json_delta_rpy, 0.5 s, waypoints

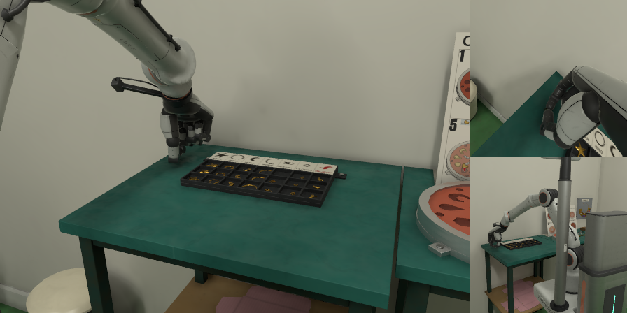R 705 295 854, -2 7 -100, 90 43 1, 0, tips 25 56 154, 26 78 156, 9 62 91, -14 58 81, -31 58 73. Base. Camera 16 -345 1198, 78 53 -34, 56 -83 -2

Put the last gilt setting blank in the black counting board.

{"arm": {"position": {"x": 20.9, "y": -22.1, "z": 15.0}, "thumb": {"thumb_x": 0.0, "thumb_y": 3.8, "thumb_z": -1.7}, "index": {"index_x": 0.4, "index_y": -3.8, "index_z": -2.1}, "middle": {"middle_x": 0.0, "middle_y": 1.9, "middle_z": -1.7}, "ring": {"ring_x": 0.2, "ring_y": 3.3, "ring_z": -1.6}, "little": {"little_x": 0.6, "little_y": 0.0, "little_z": -0.2}}}
